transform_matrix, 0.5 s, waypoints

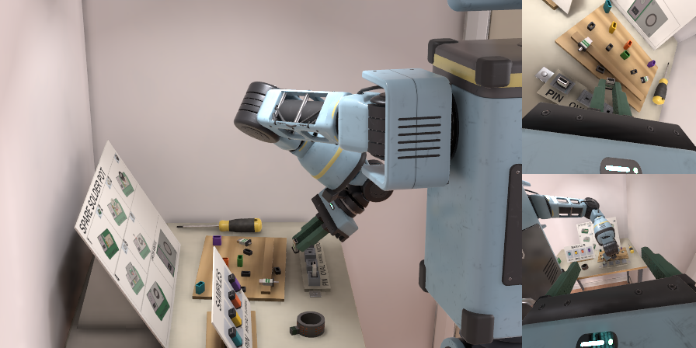R 278 -126 351, 20 97 -10, 98 -19 6, 110. L 350 327 72, 9 72 -68, 93 18 32, 14. Base. Camera -1276 701 955, 90 -16 -40, -17 -99 1
right matrix: -0.043 0.979 0.198 0.278 0.114 -0.192 0.975 -0.126 0.993 0.064 -0.104 0.351; gripper: 0.110
left matrix: -0.357 0.929 0.092 0.350 0.665 0.184 0.724 0.327 0.656 0.320 -0.683 0.072; gripper: 0.014
base: 0.000 0.000 0.000

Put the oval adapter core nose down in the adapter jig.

right matrix: -0.044 0.979 0.198 0.278 0.114 -0.192 0.975 -0.126 0.992 0.065 -0.104 0.351
left matrix: -0.017 0.995 0.100 0.337 0.636 -0.066 0.769 0.300 0.771 0.077 -0.632 0.071; gripper: 0.008
